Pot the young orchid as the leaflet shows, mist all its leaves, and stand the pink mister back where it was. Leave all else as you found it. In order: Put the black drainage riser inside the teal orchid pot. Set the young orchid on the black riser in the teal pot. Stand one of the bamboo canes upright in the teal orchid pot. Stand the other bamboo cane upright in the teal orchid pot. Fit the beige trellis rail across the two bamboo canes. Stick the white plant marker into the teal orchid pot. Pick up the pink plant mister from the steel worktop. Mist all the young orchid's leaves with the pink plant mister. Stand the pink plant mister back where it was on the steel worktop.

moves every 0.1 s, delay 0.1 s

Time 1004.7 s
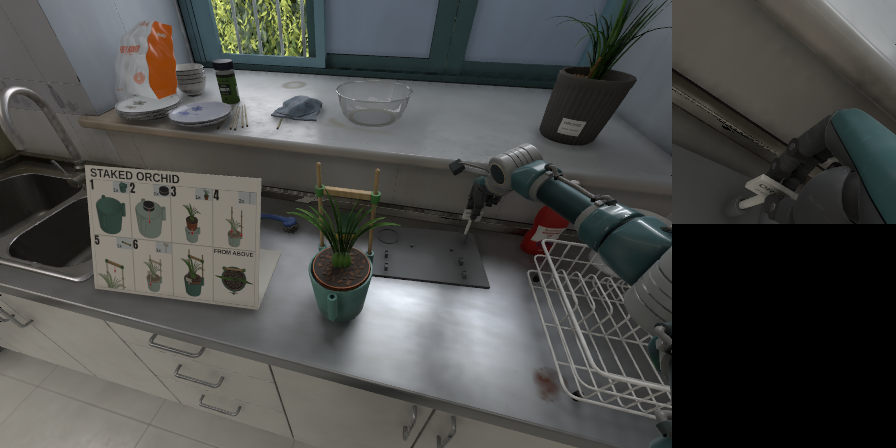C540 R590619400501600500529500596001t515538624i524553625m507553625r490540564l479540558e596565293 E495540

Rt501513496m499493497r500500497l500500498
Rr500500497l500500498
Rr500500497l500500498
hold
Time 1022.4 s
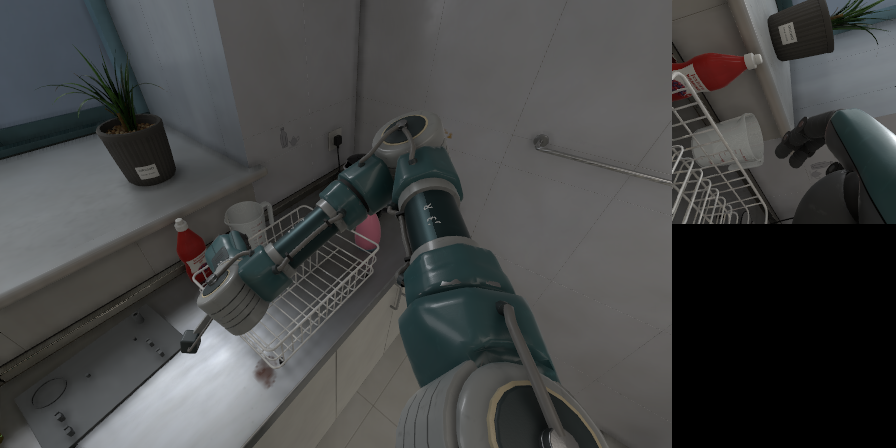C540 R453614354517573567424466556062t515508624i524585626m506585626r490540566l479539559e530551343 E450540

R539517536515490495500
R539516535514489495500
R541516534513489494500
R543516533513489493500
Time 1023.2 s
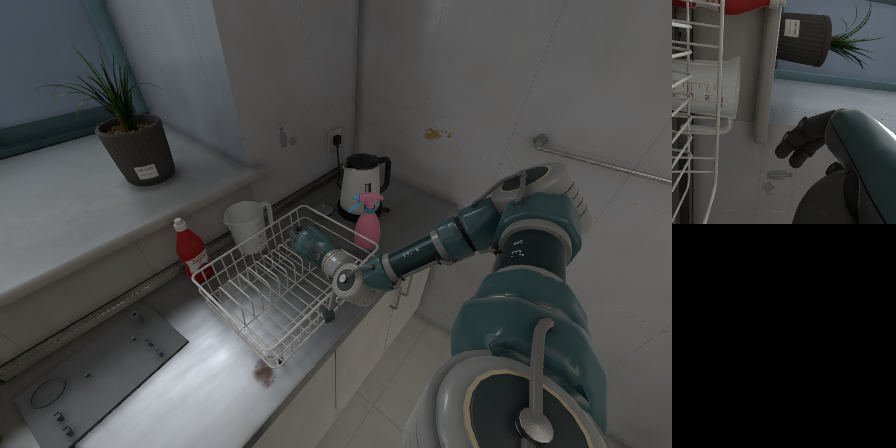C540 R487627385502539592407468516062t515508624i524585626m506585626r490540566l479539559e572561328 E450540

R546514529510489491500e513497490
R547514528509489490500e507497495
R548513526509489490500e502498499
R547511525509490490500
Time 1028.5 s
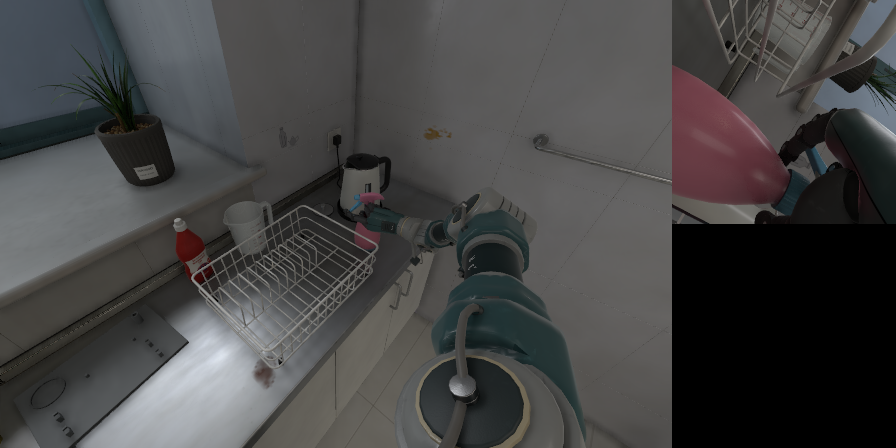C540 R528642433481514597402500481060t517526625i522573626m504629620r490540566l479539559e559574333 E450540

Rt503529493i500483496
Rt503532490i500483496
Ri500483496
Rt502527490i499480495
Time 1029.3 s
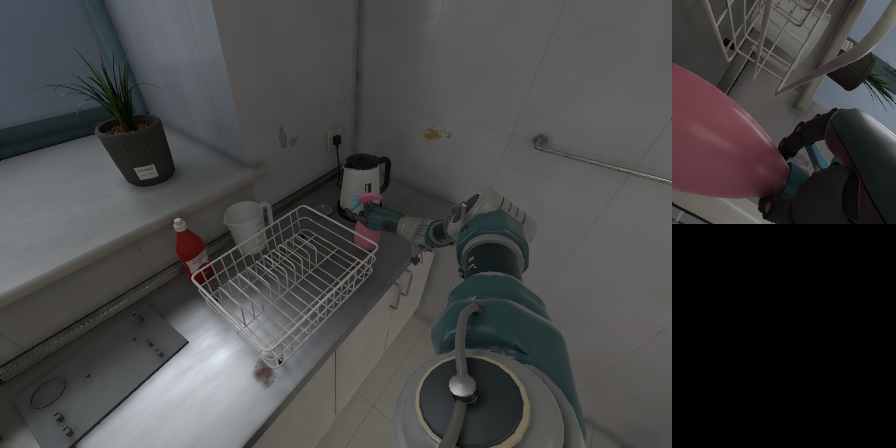C540 R528642433481513597402499481052t519535626i524576626m504629620r490540566l479539559e559574333 E450540

E502500
E516500
E543500
E577500
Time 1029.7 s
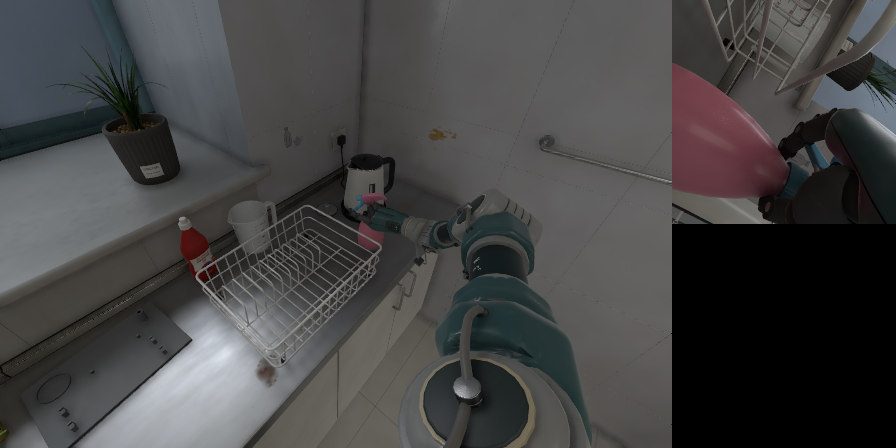C540 R535642432484513598401499484052t519535626i524576627m504629620r490540566l479539559e562574331 E452540

E609500
E632500
E644500
E643500
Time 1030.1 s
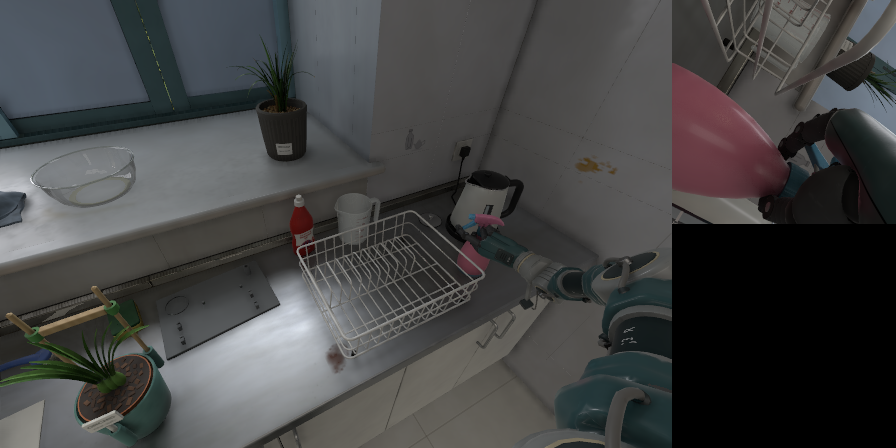C540 R635642385537513592407499537052t519535626i524576627m504629620r490540566l479539559e607574284 E483540

E629500
E603500
R498501499499500500500 E569500
Ri498476494
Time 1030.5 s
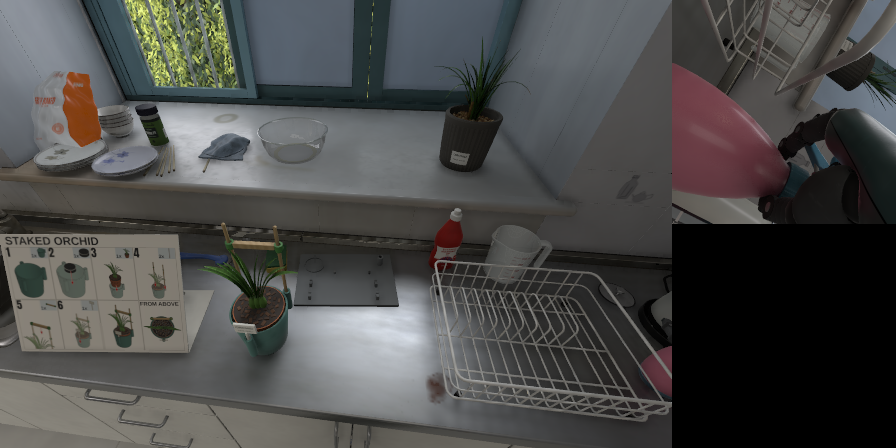C540 R693642303575514564435499576052t519535626i525576627m504629620r490540566l479539559e622575227 E511540

hold
hold
hold
hold
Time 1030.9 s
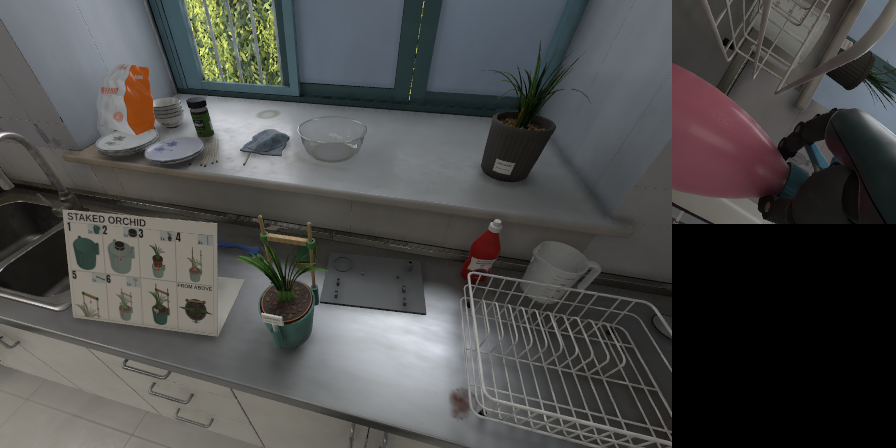C540 R697642292579514560440499580052t519535626i525576626m504629620r490540566l479539559e622575220 E514540

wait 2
R497499500
R497496499
R497492498
R497487495
R495484487501499498500t501525490
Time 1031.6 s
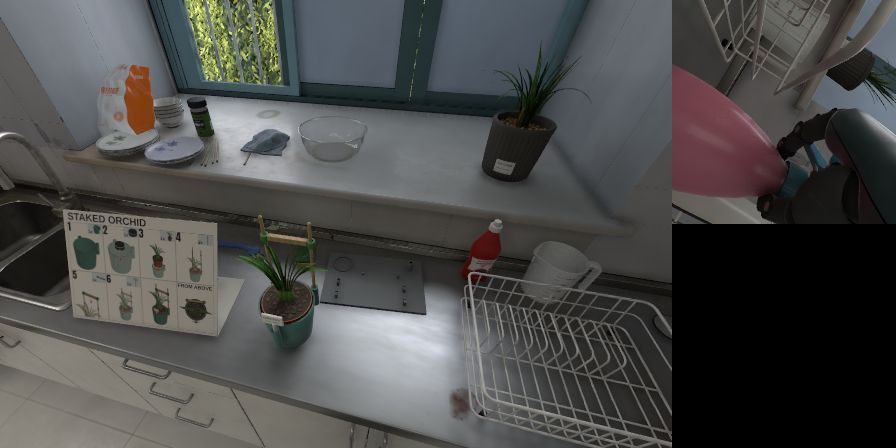C540 R696640292579515560439499580051t521536626i526576626m504629620r490540566l479539559e622571217 E514540

R492484478t502523491
R489486468502498498500t503523491i495476494
R487489459503497497500
R483494454503497496500
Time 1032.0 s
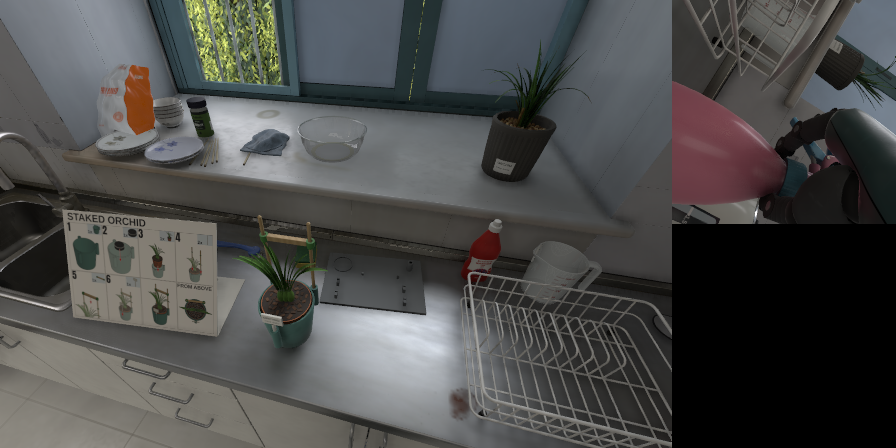C540 R693635281578511562438499578050t520537625i526576626m504629620r490540566l479539559e621565206 E514540

R480497454503497496500
R476499455504496496500
R472501457504496495500t503523491
R467505463504497495500
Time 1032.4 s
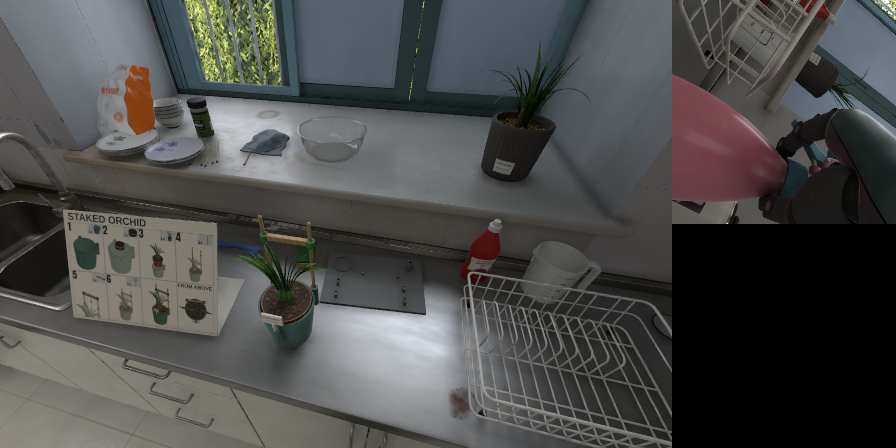C540 R686634265575505566434499575050t520537625i526576626m504629620r490540566l479539559e621562200 E514540

R463508468504497495500
R458511475504497496500
R455513482503497496500
R453514489503498496500
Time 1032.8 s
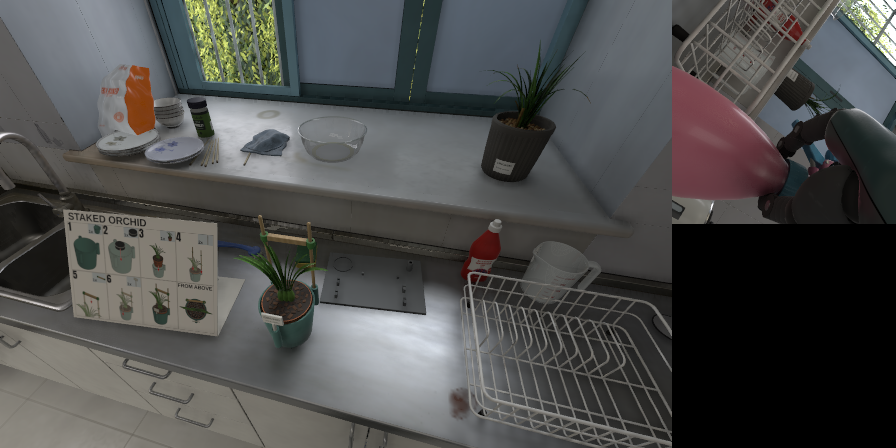C540 R671637251572496569431499572050t520537625i526576626m504629620r490540566l479539559e620562198 E514540

R452515494503499497500
R450515500502499497500
R450514503501499497500e499513506
R450512505501500498500e499514503
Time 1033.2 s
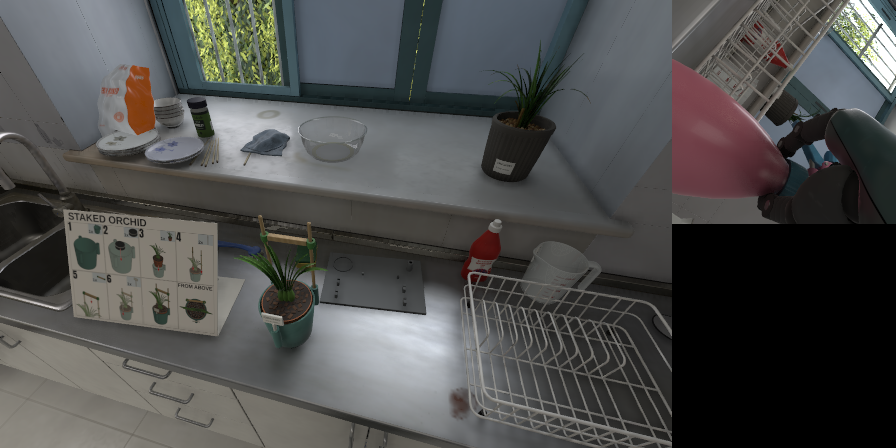C540 R651644248570490570429500571050t521537625i526576626m504629620r490540566l479539559e621565201 E514540

R450511506501500499500e499516505
R450509509501500499500
R450508511501501499500
R450507510
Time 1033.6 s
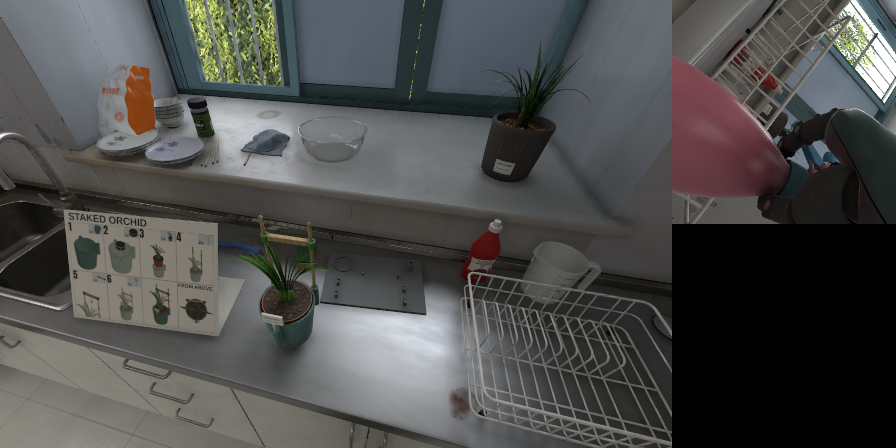C540 R630649251570488570430501571050t521537625i526575626m504629620r490540566l479539559e620571203 E514540

R453505509500501500500
R470502506
hold
R499499500t501523491
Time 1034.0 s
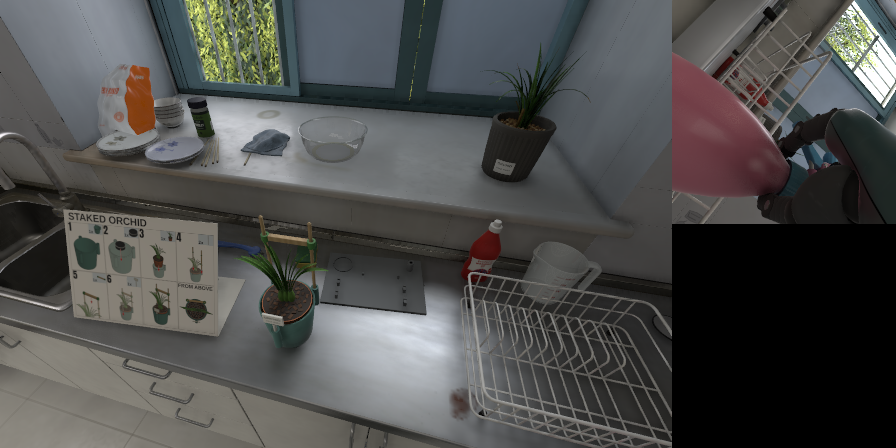C540 R612652254572487569431501572050t522537625i526576626m504629620r490540566l479539559e620578206 E514540

hold
hold
hold
R478500504500501499500
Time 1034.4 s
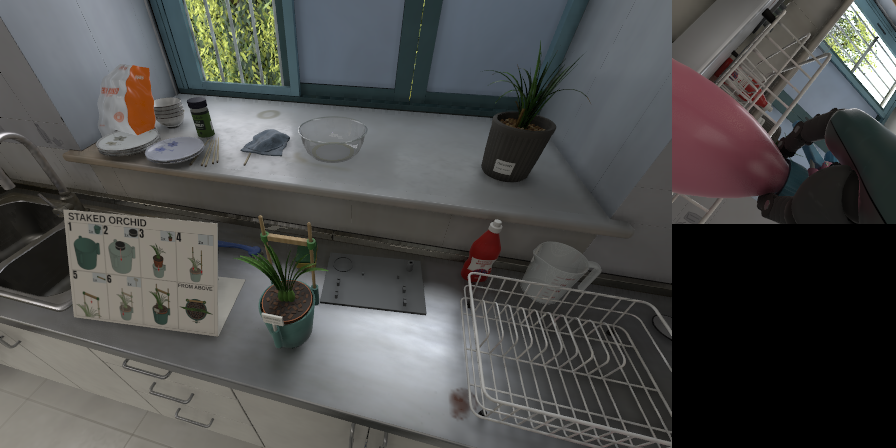C540 R612652254571487569431501572050t521537625i526575626m504629620r490540566l479539559e620578206 E514540

R457501508500502500500
R448500511500503501500
R448498510499503501500
R448496509499503501500
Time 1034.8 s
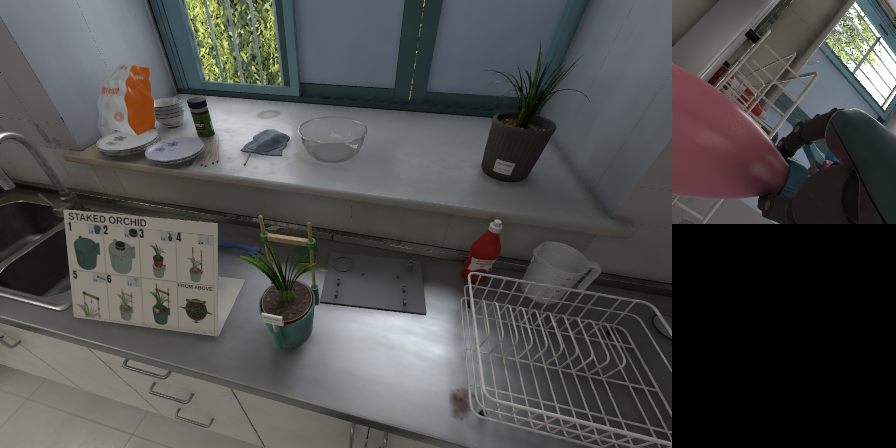C540 R595652258574488566433501574050t521537625i526575626m504629620r490540566l479539559e617587209 E514540

R449495509499503501500i496477494e489528502
R450494510499503501500
R449492509499503502500
R449490510499504502500e480533496
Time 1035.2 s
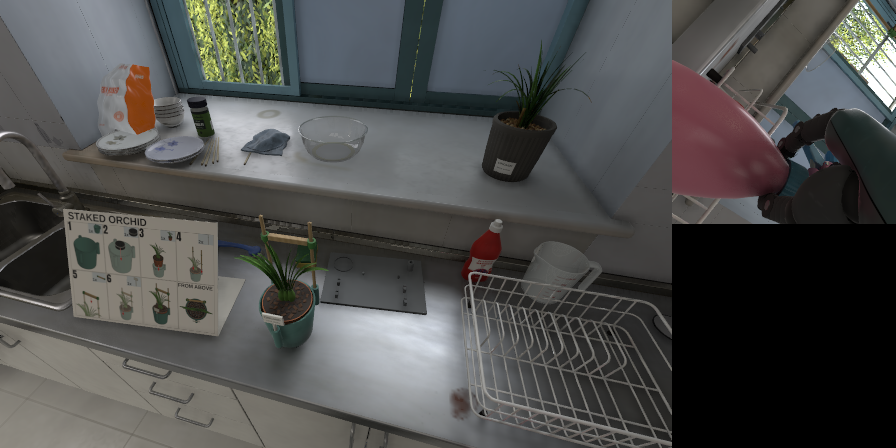C540 R577650261577490563436501577050t521537625i525575626m504629620r490540566l479539559e614597210 E514540

R449490510498504502500e475534489
R450489509498504502500e471535488
R450487510499504503500e466536489
R450487512498505503500e461537491
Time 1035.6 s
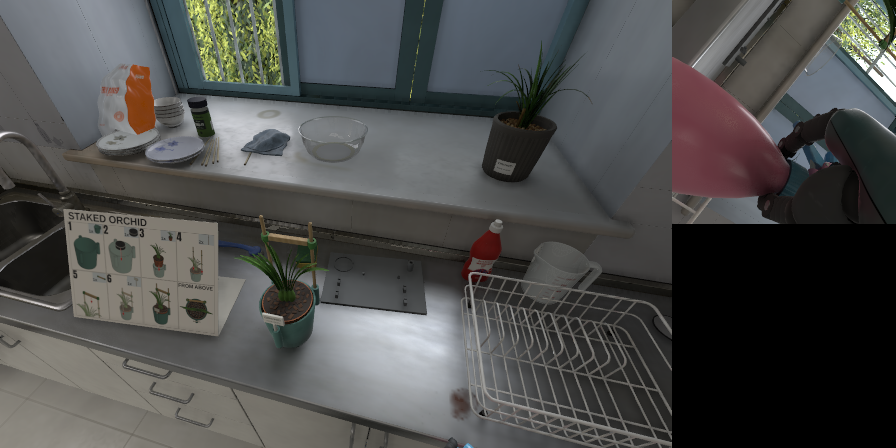C540 R555646265581494558442501581050t521537625i525575626m504629620r490540566l479539559e603613208 E514540

R451486513498505503500e456536492
R452486514498505504500e451535493
R452486515498505504500t501523491e448533500
R452485517498505504500e442529501
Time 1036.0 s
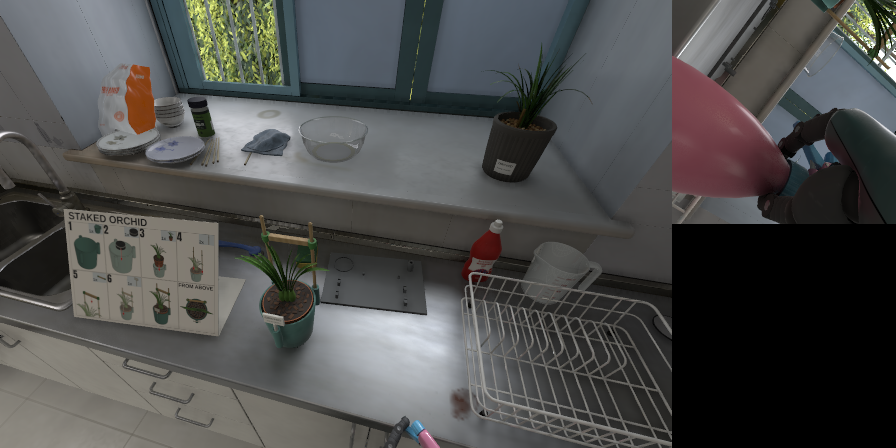C540 R533640272586501550450500586050t521537625i525575626m504629620r490540566l479539559e577632205 E514540

R453485519498506504500e437524499
R454486521497506504500e436519506
R456486522497506504500e439515515
R461488522498505504500e446510518
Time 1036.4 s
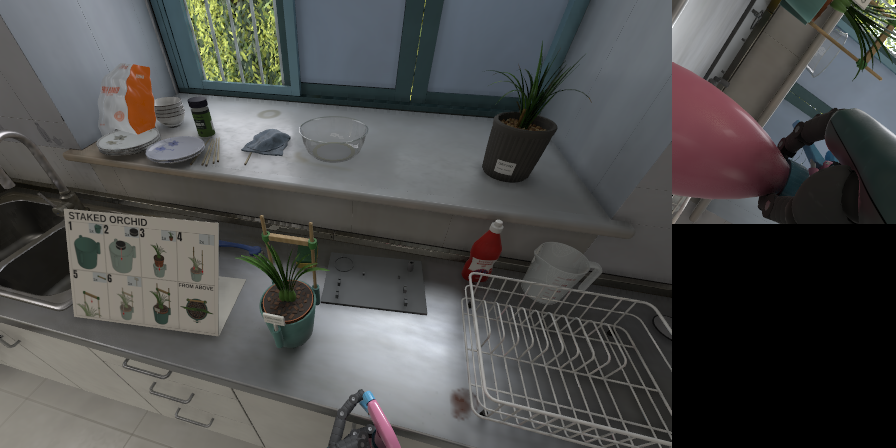C540 R516635279590507543457501590050t520537625i525575626m504629620r490540566l479539559e557640206 E514540

R467490520499504504500e455505517
R476493514499503503500
R485495509499502502500
R493497504
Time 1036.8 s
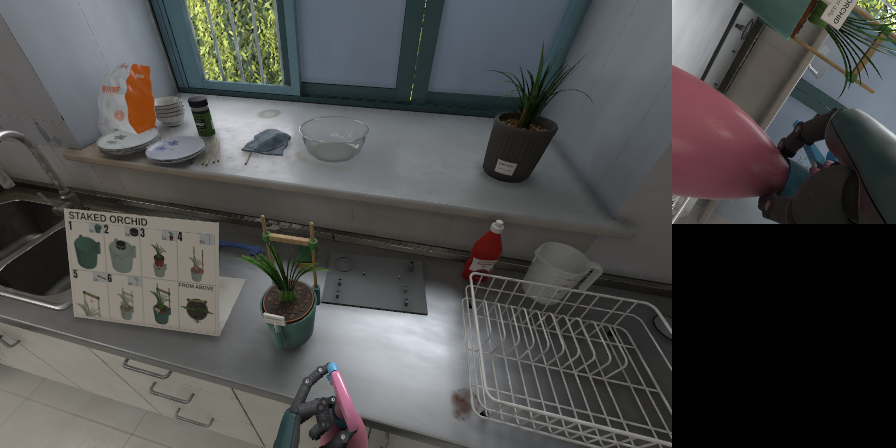C540 R502631286592513536464501593050t520537625i525575626m504629620r490540566l479539559e537643212 E514540

hold
hold
hold
hold
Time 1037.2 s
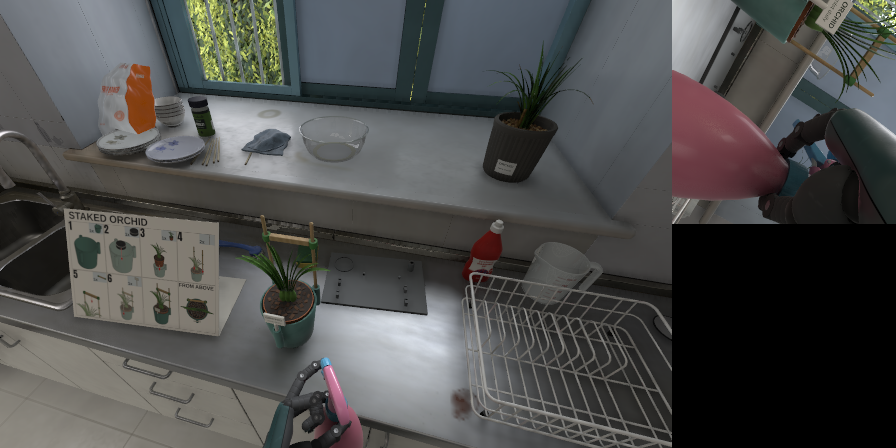C540 R500631287593514535464501593050t520537625i525575626m504629620r490540566l479539559e534643213 E514540

R499500500503500501500
R500500500505501501500
R500499500506501501500
R500499500506501501500
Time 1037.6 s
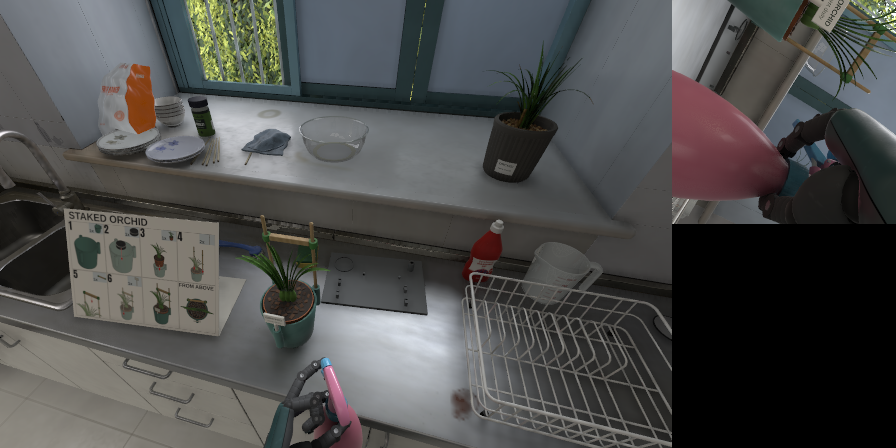C540 R500631288593513535465497593050t520537625i525575626m504629620r490540566l479539559e535643214 E514540

hold
R499499500
hold
hold
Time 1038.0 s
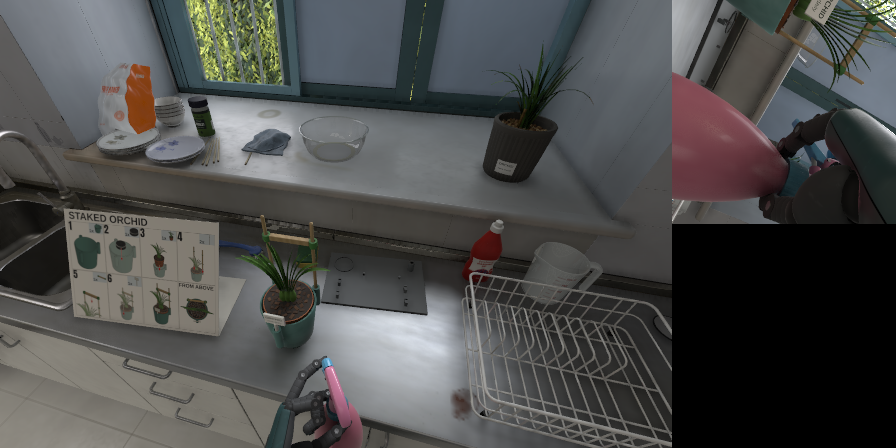C540 R501631288593512535465492593050t519537625i525575626m504629620r490540566l479539559e536643214 E514540

hold
Rt503522491m500491503
Rm500482506
Rm499482506
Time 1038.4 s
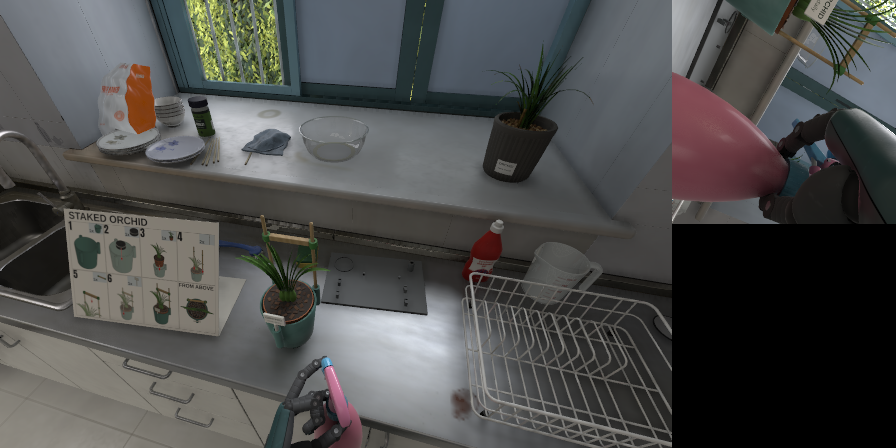C540 R500631288593512535465492594049t519537625i525575626m504627620r490540566l479539559e535643214 E514540

Rm499482504
Rt502524491m498482504
Ri497480495m499482504
Rt500526490m499482503
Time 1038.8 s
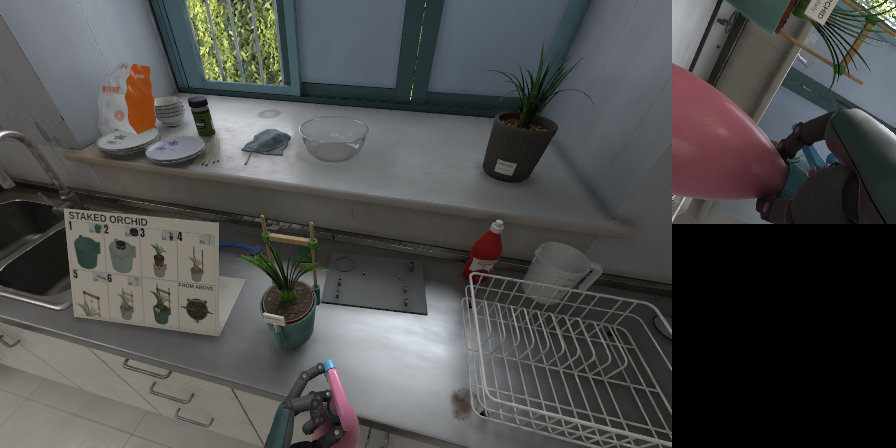C540 R500631288593512535465492594044t521534626i525573626m502614624r490540566l479539559e535643214 E514540

Ri498481495m501483503
Rm501485502
Rt498526490m502487502
hold
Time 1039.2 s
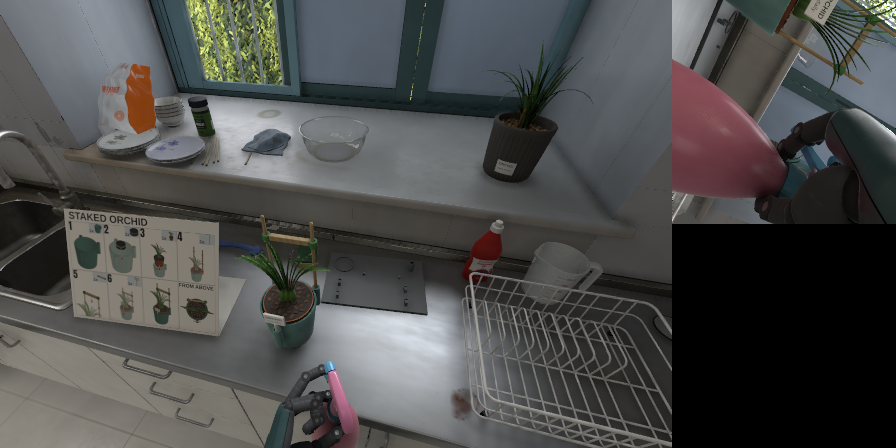C540 R500631288593512535465492594042t522534626i525573626m501610625r490540566l479539559e535643214 E514540

hold
hold
hold
R500501500
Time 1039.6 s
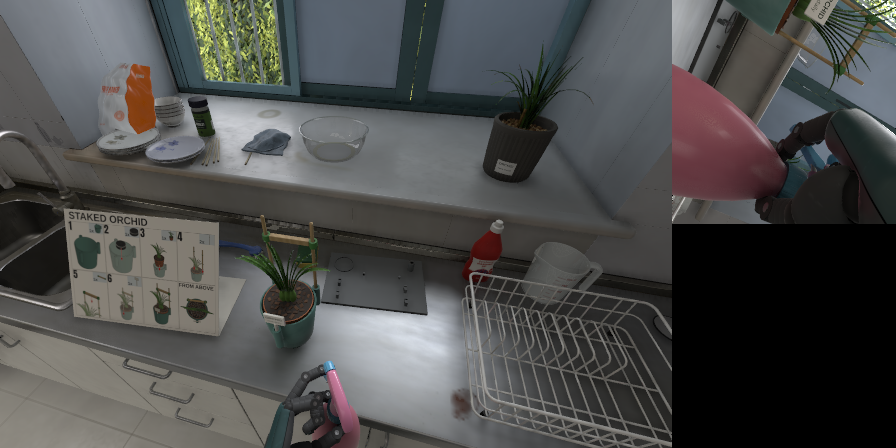C540 R500631288593512535465492594042t521534626i525573626m502610625r490540566l479539559e535643214 E514540

R501501500
hold
hold
hold
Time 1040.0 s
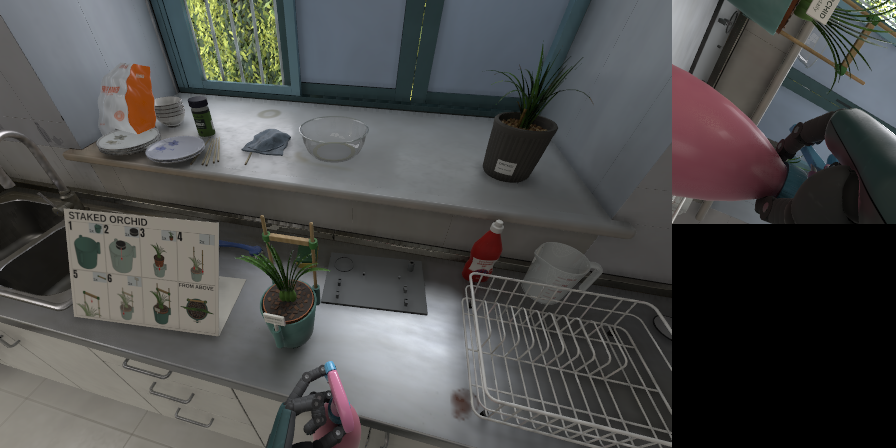C540 R501631288593512535465492594042t521534626i525573626m502610625r490540566l479539559e536643214 E514540

hold
hold
Rm500515495
Rm500518494
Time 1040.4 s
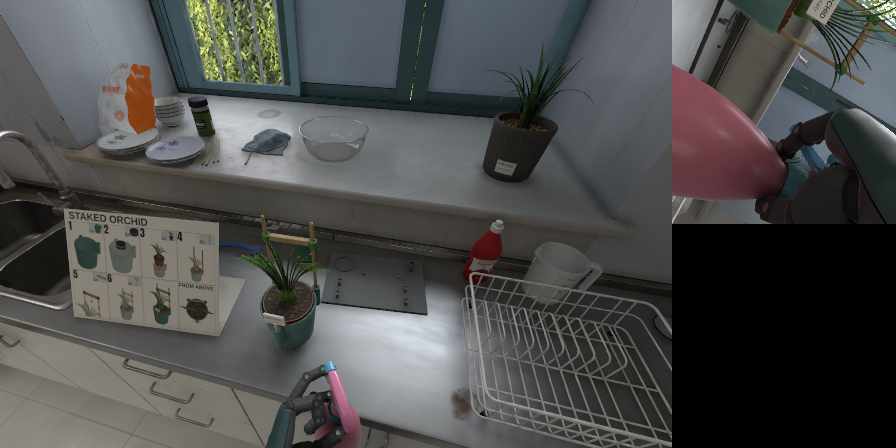C540 R501631288593512535465492594043t521534626i525573626m502610625r490540566l479539559e536643214 E514540

Rm501517493
Rt503523491i496479495m500514493
Rm500508497
Rt505522491
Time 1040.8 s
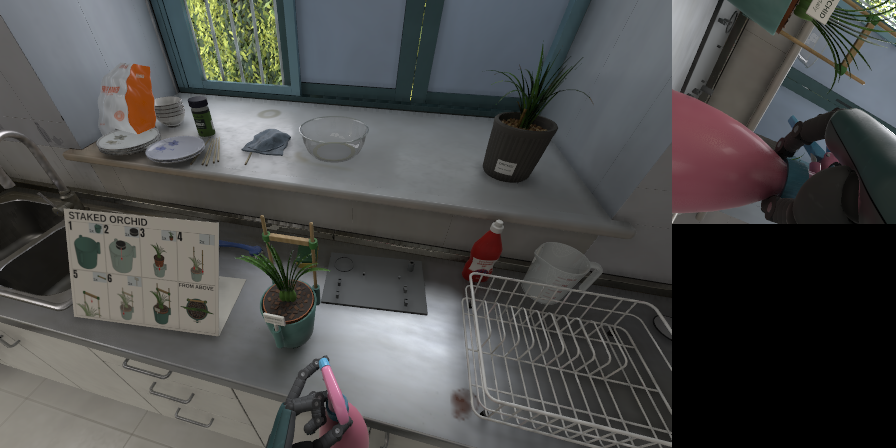C540 R501631288593512535465492594052t518536625i526574626m502633617r490540566l479539559e536643214 E514540

hold
hold
hold
Rm502487506
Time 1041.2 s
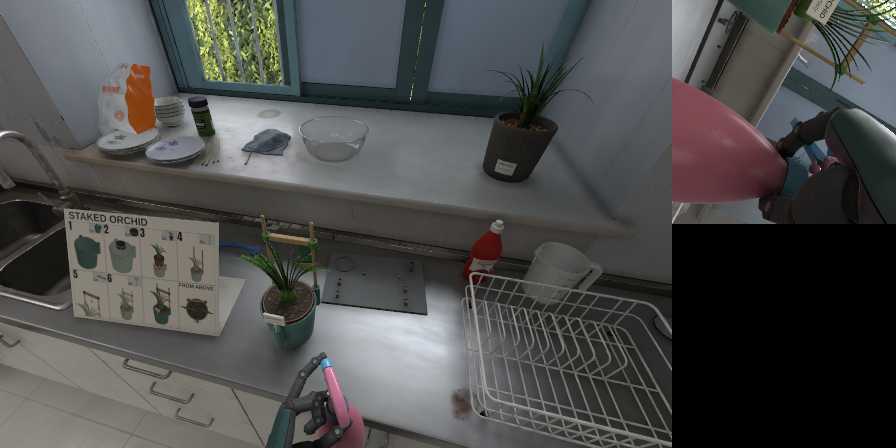C540 R501631288593512535465492594053t520536625i526575626m502635617r490540566l479539559e536643214 E514540

Rm502483508
Rm501483508
Rm499482506
Rm498482505
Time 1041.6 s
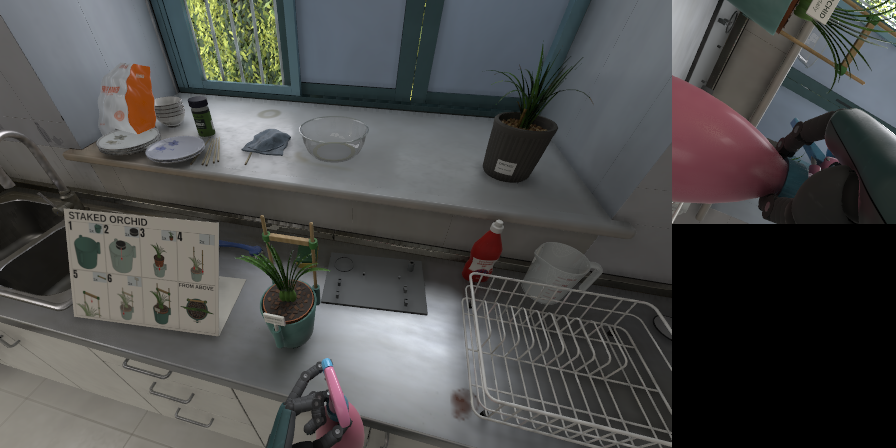C540 R501631288593512535465492594045t520536625i526575626m504619625r490540566l479539559e536643214 E514540

Rm498482504
Ri497480495m500482504
Rt500525490i497481495m501482503
Ri497482496m503482503
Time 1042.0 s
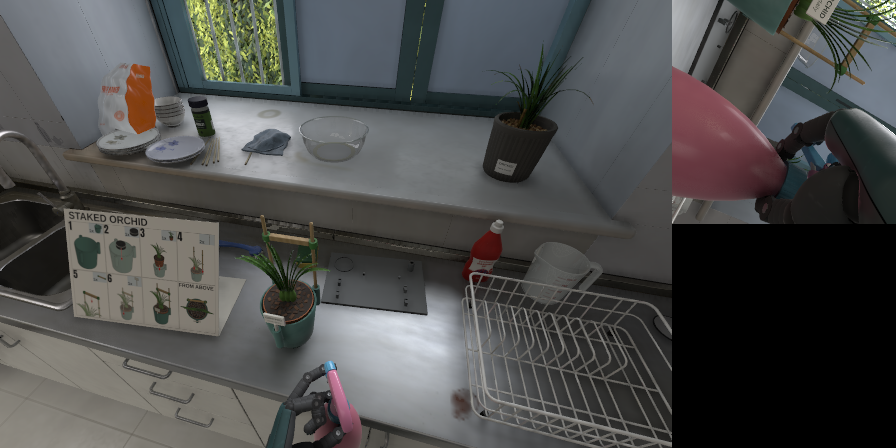C540 R501631288593512535465492594043t522534626i526572626m501611627r490540566l479539559e536643214 E514540

Rm504482503
hold
hold
hold
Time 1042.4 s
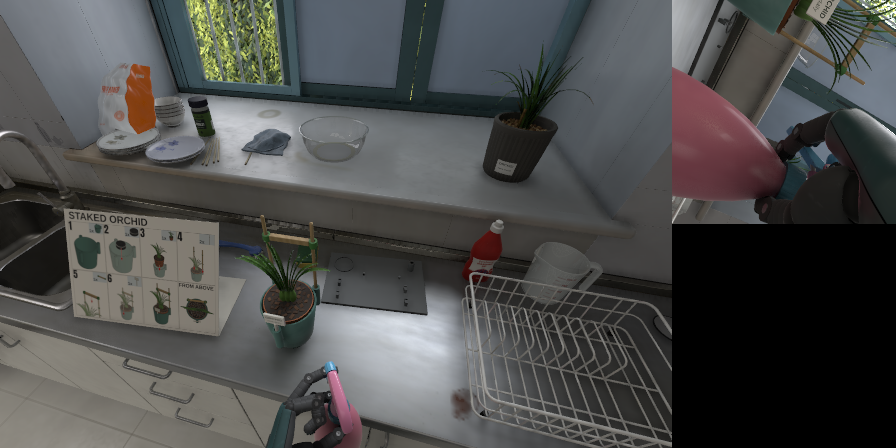C540 R501631288593512535465492594041t522533626i526572626m503607628r490540566l479539559e536643214 E514540

hold
Rm500513497
Rm500518494
Rm501518493
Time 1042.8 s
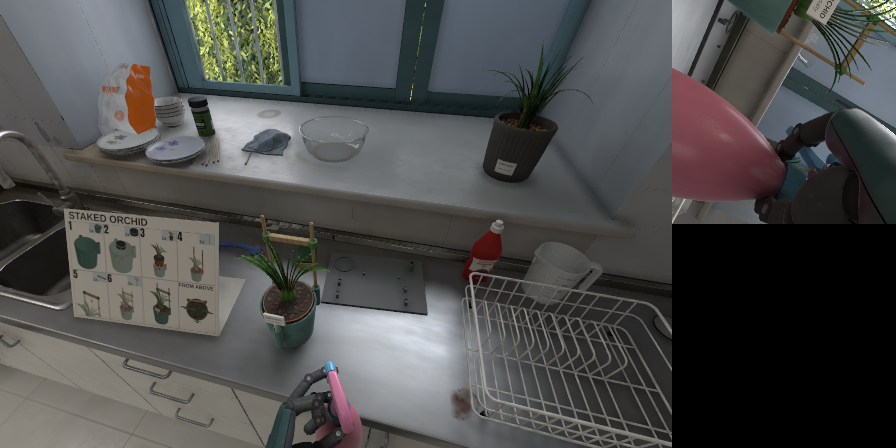C540 R501631288593512535465492593045t521534625i526573627m503616626r490540566l479539559e536643214 E514540

Rt503523491i496480495m502517491
Rm500511495
Rm500505498
Rm499502500
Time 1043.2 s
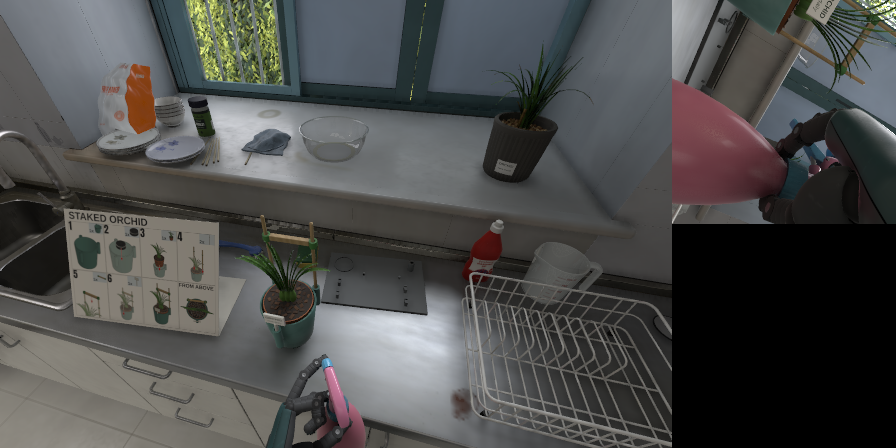C540 R501631288593512535465492594053t520536625i526574627m504635618r490540566l479539559e536643214 E514540

hold
hold
R492499501500498500500t503522491
R485499503500497500500
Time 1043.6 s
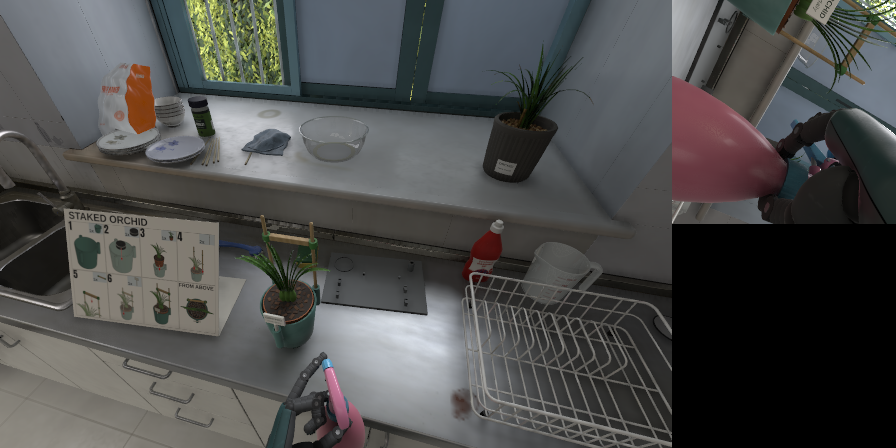C540 R501631288593512535465492594054t520536625i526574627m504636618r490540566l479539559e536643214 E514540

R481499505501496500500
R482500505501496500500
R489499502500497500500
hold
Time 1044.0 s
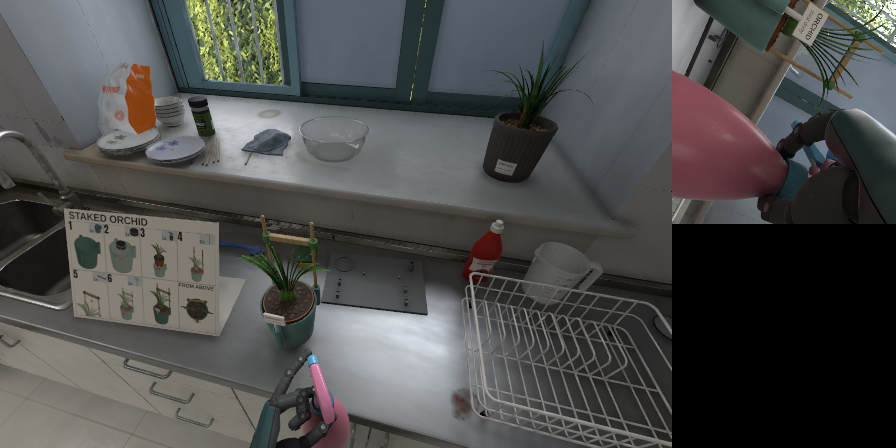C540 R494631290591512540461491592054t521536625i526574627m504636618r490540566l479539559e532643216 E514540

R500500499
hold
Rm500498501
Rm500488506
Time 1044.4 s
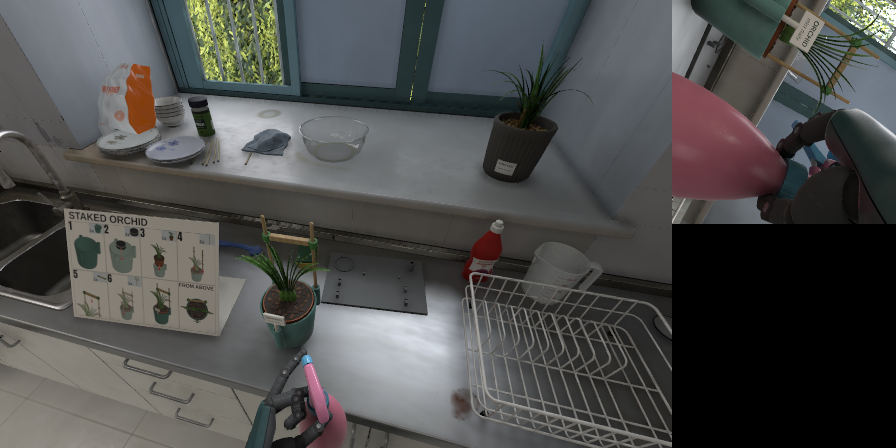C540 R493631290590512541460492591054t521536625i526574627m504636618r490540566l479539559e532643216 E514540

Rm500483509
Rm499482508
Rm499482506
Rm499481505
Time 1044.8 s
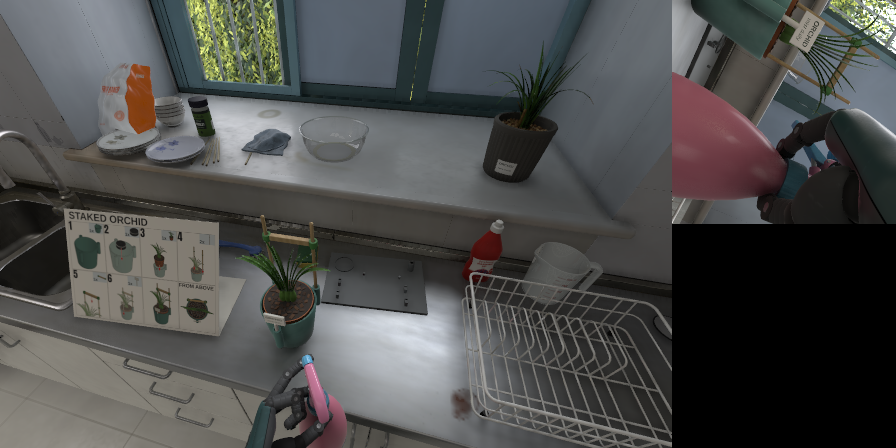C540 R493631290590512541460492591046t521536625i526574627m503620626r490540566l479539559e532643216 E514540

Rm499481504
Rm500481504
Rt500524491i497481495m501481503
Rm503481503
